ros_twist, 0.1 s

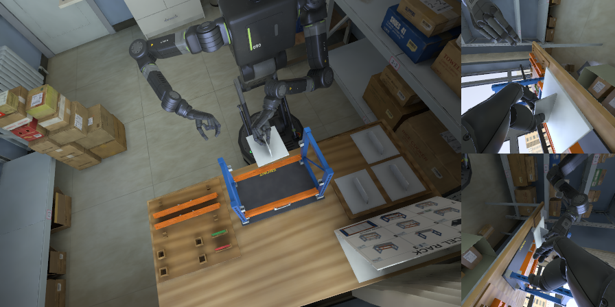R 334 -365 177, 76 0 -64, 1 100 1, 31, tips 15 24 125, 24 70 126, 6 69 125, -10 40 66, -22 39 59. L 443 -153 151, 77 1 -64, 1 100 2, 0, tips 15 -39 124, 24 -53 126, 6 -54 125, -10 -43 56, -22 -41 51. Base. Camera 931 -272 1069, -47 -4 -88, 28 94 -19

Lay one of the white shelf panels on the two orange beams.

right_twist: {linear: {x: 0.003, y: 0.005, z: 0.001}, angular: {x: 0.00, y: 0.00, z: 0.00}}
right_gripper: {position: 0.032}
right_thumb: {thumb_x: 0.000, thumb_y: 0.000, thumb_z: 0.000}
right_index: {index_x: 0.000, index_y: 0.000, index_z: 0.000}
right_middle: {middle_x: 0.000, middle_y: 0.000, middle_z: 0.000}
right_ring: {ring_x: 0.000, ring_y: 0.000, ring_z: 0.000}
right_little: {little_x: 0.000, little_y: 0.000, little_z: 0.000}
left_twist: {linear: {x: 0.233, y: -0.041, z: -0.003}, angular: {x: 0.00, y: 0.00, z: 0.00}}
left_gripper: {position: 0.000}
left_thumb: {thumb_x: 0.000, thumb_y: 0.000, thumb_z: 0.000}
left_index: {index_x: 0.000, index_y: 0.000, index_z: 0.000}
left_middle: {middle_x: 0.000, middle_y: 0.000, middle_z: 0.000}
left_ring: {ring_x: 0.000, ring_y: 0.000, ring_z: 0.000}
left_little: {little_x: 0.000, little_y: 0.000, little_z: 0.000}
cmd_vel: {linear: {x: 0.000, y: 0.000}, angular: {z: 0.00}}
